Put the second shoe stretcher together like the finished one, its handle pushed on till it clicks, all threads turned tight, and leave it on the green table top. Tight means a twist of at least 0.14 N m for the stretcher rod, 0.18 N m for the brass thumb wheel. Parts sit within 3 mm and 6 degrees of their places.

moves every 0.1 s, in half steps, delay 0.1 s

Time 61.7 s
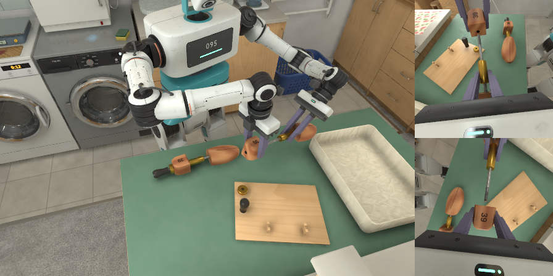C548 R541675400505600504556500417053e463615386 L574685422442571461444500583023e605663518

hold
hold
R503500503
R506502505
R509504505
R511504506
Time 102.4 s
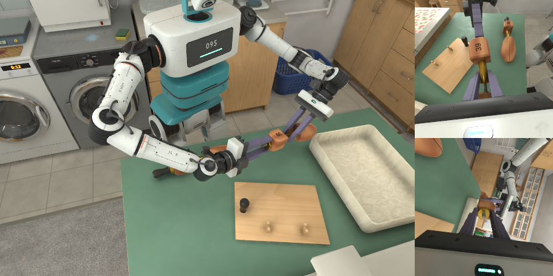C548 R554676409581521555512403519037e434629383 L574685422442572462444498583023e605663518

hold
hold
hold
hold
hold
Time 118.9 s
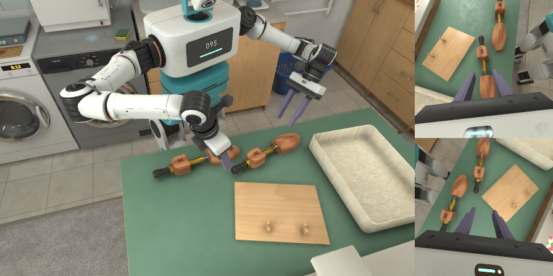C548 R513663380527595518556500417050e423611386 L575679438460585466445507583050e610656528

done
